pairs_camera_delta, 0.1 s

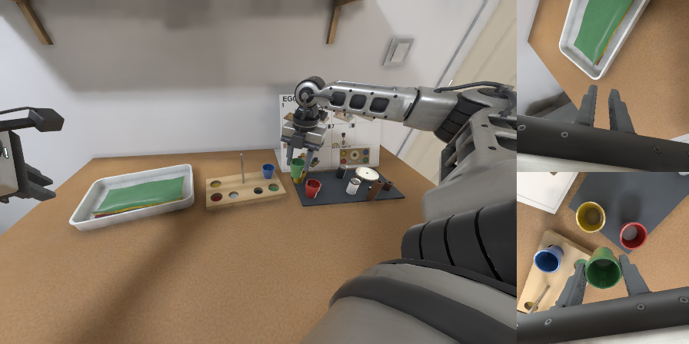R 124 -26 537, 0 79 61, 85 33 -42, 46. L -389 29 310, -29 44 85, 50 83 -25, 18. Base. Head -35 38. Camera 434, 0 -79 -61

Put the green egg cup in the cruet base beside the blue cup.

R: position x=-28 y=+5 z=+4 rotation rx=+0.0 ry=-0.1 rz=+0.1 grip=-3 | L: position x=+0 y=+0 z=+0 | base forward=+0 left=+0 turn_left=+0.0
